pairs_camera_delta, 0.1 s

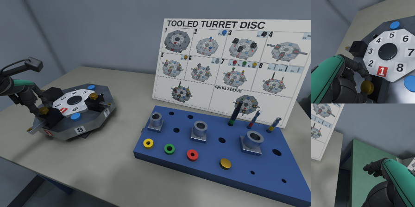R 476 -12 101, 4 76 65, 67 -50 55, 96, tips 15 -12 123, 21 106 124, 4 106 125, -13 107 122, -28 104 102. L -389 17 446, 4 76 65, 45 56 -69, 5, tips 4 -32 124, 28 -60 126, 7 -45 69, -10 -42 63, -22 -41 56. Base. Head 17 32. Camera 384, -5 -76 -65

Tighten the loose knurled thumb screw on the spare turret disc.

R: position x=+0 y=+0 z=+0 | L: position x=-1 y=+0 z=+0 grip=-3 thumb thumb_x=-4 thumb_y=+0 thumb_z=-1 index index_x=+3 index_y=+0 index_z=-1 middle middle_x=+0 middle_y=+0 middle_z=-1 ring ring_x=+0 ring_y=+0 ring_z=+0 little little_x=+1 little_y=+0 little_z=-1
